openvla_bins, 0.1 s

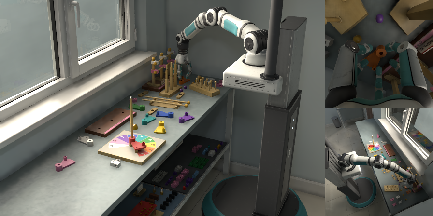R 132 -215 3086, 0 91 41, -73 -28 63, 59, tips 0 -38 147, 36 -12 147, 22 30 147, -22 30 147, -36 -11 147. Base. Camera 1865, 0 -91 -41

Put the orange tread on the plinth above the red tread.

128 129 128 128 128 128 95 128 128 128 128 128 128 128 128 128 128 128 128 128 128 128 128 128 128
